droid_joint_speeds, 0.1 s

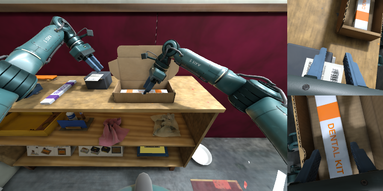R joints 90 20 -69 72 -78 87 -37, 538 -12 50, -2 48 -87, 100 1 -2, 57. L joints 101 24 -62 29 -79 108 -75, 613 233 131, 0 -56 -83, -100 0 0, 33. Torso joints 191. Base. Head 0 34. Camera 118 0 297, 82 0 -57, 0 -100 0

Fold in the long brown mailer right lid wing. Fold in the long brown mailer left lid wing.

[0.21, 0.21, 0.14, -0.01, 0.18, 0.32, -0.06, 0.51, 0.00, -0.01, 0.00, -0.01, 0.00, 0.00, 0.00, 0.70, 0.000, 0.000, 0.000, 0.00, 0.00, 0.00]
